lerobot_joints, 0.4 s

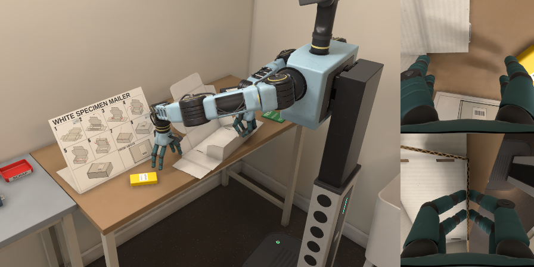R joints 63 23 -94 110 61 -86 -94, 335 -14 58, 1 -1 -100, -100 -6 -1, 0, tips 19 -6 127, 19 7 128, -19 7 127, -19 -6 127. L joints 76 49 -104 76 90 -69 -60, 497 322 32, -10 -1 -100, -6 100 0, 112, tips 18 66 131, 19 -66 131, -19 -66 131, -19 66 131. Torso joints 799. Base. Camera -429 1284 991, 52 -67 -53, -78 -62 1
{"right_j1.pos": 62.9, "right_j2.pos": 22.6, "right_j3.pos": -94.0, "right_j4.pos": 110.0, "right_j5.pos": 61.1, "right_j6.pos": -85.8, "right_j7.pos": -93.8, "right_grip.pos": 0, "right_thumb_x.pos": 18.7, "right_thumb_y.pos": -6.1, "right_thumb_z.pos": 126.7, "right_index_x.pos": 18.6, "right_index_y.pos": 6.6, "right_index_z.pos": 127.6, "right_middle_x.pos": -18.6, "right_middle_y.pos": 6.6, "right_middle_z.pos": 127.4, "right_ring_x.pos": -18.6, "right_ring_y.pos": -5.9, "right_ring_z.pos": 127.0, "left_j1.pos": 76.5, "left_j2.pos": 49.5, "left_j3.pos": -103.8, "left_j4.pos": 75.6, "left_j5.pos": 90.2, "left_j6.pos": -69.1, "left_j7.pos": -59.7, "left_grip.pos": 100, "left_thumb_x.pos": 18.3, "left_thumb_y.pos": 66.0, "left_thumb_z.pos": 131.4, "left_index_x.pos": 18.6, "left_index_y.pos": -65.9, "left_index_z.pos": 131.1, "left_middle_x.pos": -18.6, "left_middle_y.pos": -65.8, "left_middle_z.pos": 131.0, "left_ring_x.pos": -18.6, "left_ring_y.pos": 66.1, "left_ring_z.pos": 131.0, "t1.pos": 799.5, "forward.pos": 0.0, "left.pos": 0.0, "turn_left.pos": 0.0}

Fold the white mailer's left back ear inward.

{"right_j1.pos": 62.7, "right_j2.pos": 22.5, "right_j3.pos": -94.3, "right_j4.pos": 109.6, "right_j5.pos": 60.8, "right_j6.pos": -85.5, "right_j7.pos": -94.1, "right_grip.pos": 0, "right_thumb_x.pos": 18.6, "right_thumb_y.pos": 6.5, "right_thumb_z.pos": 120.1, "right_index_x.pos": 18.6, "right_index_y.pos": -21.3, "right_index_z.pos": 107.7, "right_middle_x.pos": -18.6, "right_middle_y.pos": -19.7, "right_middle_z.pos": 109.0, "right_ring_x.pos": -18.6, "right_ring_y.pos": 21.0, "right_ring_z.pos": 107.1, "left_j1.pos": 75.3, "left_j2.pos": 43.3, "left_j3.pos": -102.9, "left_j4.pos": 71.4, "left_j5.pos": 91.9, "left_j6.pos": -72.3, "left_j7.pos": -58.2, "left_grip.pos": 100, "left_thumb_x.pos": 18.3, "left_thumb_y.pos": 65.9, "left_thumb_z.pos": 131.5, "left_index_x.pos": 18.6, "left_index_y.pos": -66.7, "left_index_z.pos": 131.1, "left_middle_x.pos": -18.6, "left_middle_y.pos": -66.1, "left_middle_z.pos": 131.0, "left_ring_x.pos": -18.6, "left_ring_y.pos": 66.1, "left_ring_z.pos": 131.0, "t1.pos": 799.0, "forward.pos": 0.1, "left.pos": 0.2, "turn_left.pos": 0.0}
